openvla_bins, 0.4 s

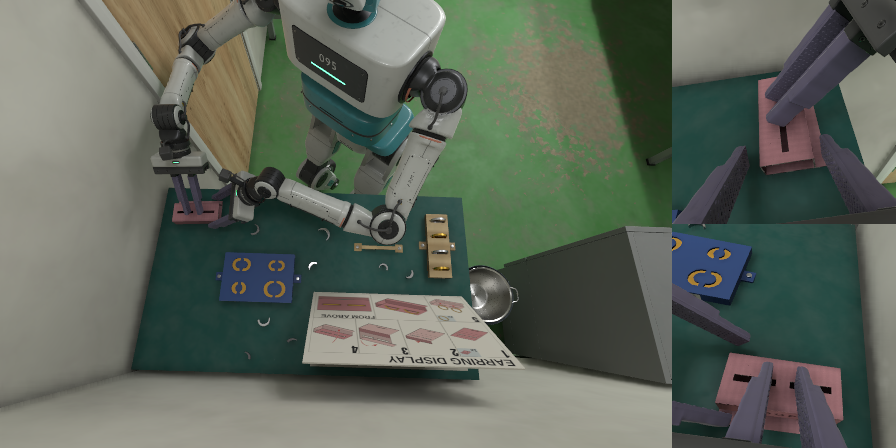R -414 -42 891, 0 86 51, -100 1 -2, 25. L -353 -38 901, -75 24 62, -2 -94 33, 78. Base. Camera 892, 2 -29 -96

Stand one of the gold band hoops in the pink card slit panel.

133 69 111 125 134 146 121 185 133 95 116 159 103 82 128 128 128
